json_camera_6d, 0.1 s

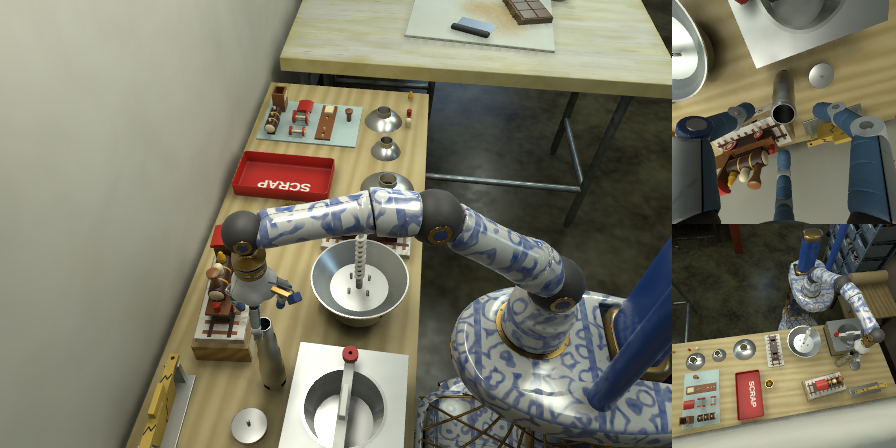R -154 183 1076, 1 67 74, -83 41 -37, 74, tips 0 -45 146, 39 23 147, -39 23 147. Base. Camera 1212, -1 -67 -74
{"arm": {"position": [-0.154, 0.183, 1.076], "rotation": [0.551, 0.614, -0.565, -0.834, 0.412, -0.366], "gripper": 0.074, "thumb": [0.000, -0.045, 0.146], "index": [0.039, 0.023, 0.147], "middle": [-0.039, 0.023, 0.147]}, "base": [0.000, 0.000, 0.000]}

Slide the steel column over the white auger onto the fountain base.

{"arm": {"position": [-0.154, 0.189, 1.082], "rotation": [0.550, 0.614, -0.566, -0.835, 0.411, -0.365], "gripper": 0.068, "thumb": [0.000, -0.040, 0.146], "index": [0.035, 0.020, 0.147], "middle": [-0.035, 0.020, 0.147]}, "base": [0.000, 0.000, 0.000]}
